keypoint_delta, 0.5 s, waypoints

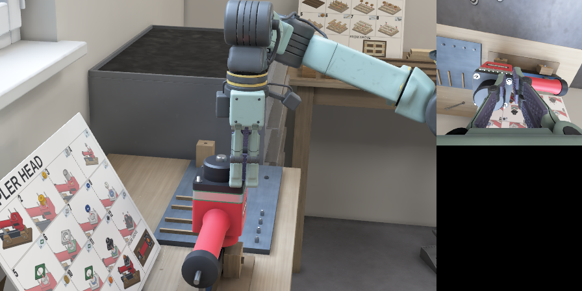R 52 427 1036, 0 100 0, 1 0 -100, 15. Base. Camera 628, 1 34 94, 100 -3 0

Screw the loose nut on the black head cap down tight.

R499501497513499489488499509 B500500500
